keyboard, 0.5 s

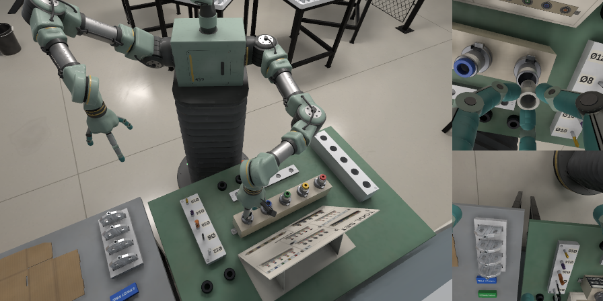R -387 727 572, 0 100 0, 100 0 3, 142, tips 0 -82 147, 71 41 147, -71 41 147. L 87 868 389, 0 100 0, -34 0 -94, 20, tips 0 18 147, 15 -8 147, -16 -9 146. Base. Camera 1044, 1 80 59, 100 -1 0

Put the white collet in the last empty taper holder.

L> f29 x15
